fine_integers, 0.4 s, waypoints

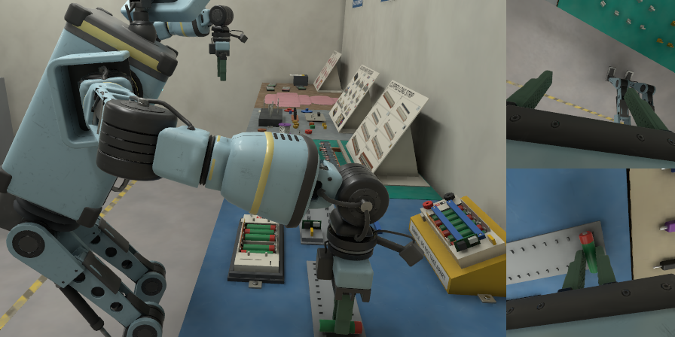R 446 -642 830, -2 0 -100, -22 -97 0, 17. L 365 446 1071, 0 0 -100, 0 -100 0, 110. Base. Camera 220 -1155 1257, 16 93 -32, 99 -16 2
44648,-64154,83024,-31190,3550,317,1713,36504,44611,107110,-31407,-2,24,11000,0,0,0

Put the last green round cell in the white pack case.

43354,-59662,87454,-31047,-4894,-55,1112,36490,44625,107112,-31408,-1,21,11000,-2,-15,-1
